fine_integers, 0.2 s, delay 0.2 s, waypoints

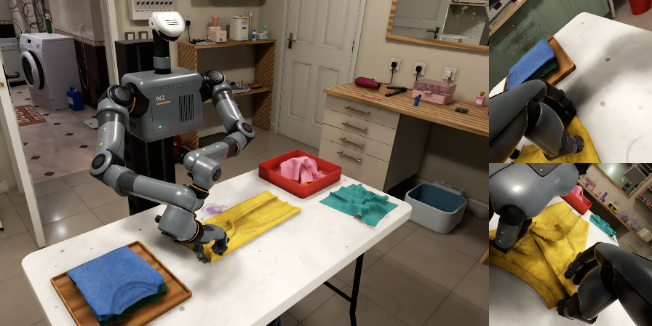R 633 -232 20, 0 14 -99, -1 99 14, 34, tips 17 22 123, 26 72 124, 6 72 124, -13 40 66. L 493 -233 18, 0 8 -100, 0 100 8, 33, tips 17 -23 123, 26 -72 124, 6 -72 123, -13 -40 66. Base. Camera 1312 -777 735, -64 63 -43, 69 72 4
63349,-23179,1980,100,-31323,-2141,3415,1674,2170,12326,2585,7224,12419,560,7245,12420,-1311,4025,6642,49341,-23269,1792,33,-31352,-1275,3295,1675,-2264,12318,2584,-7221,12434,560,-7198,12349,-1308,-3983,6622,0,0,0

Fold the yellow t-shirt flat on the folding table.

63269,-23005,1585,-23,-31306,-2248,195,1846,4269,11857,2442,6058,12262,560,6061,12193,-1316,4027,6120,49398,-23096,1541,146,-31351,-1378,0,1844,-4243,11835,2477,-5984,12213,560,-6088,12127,-1313,-3988,6074,-1,-1,-5
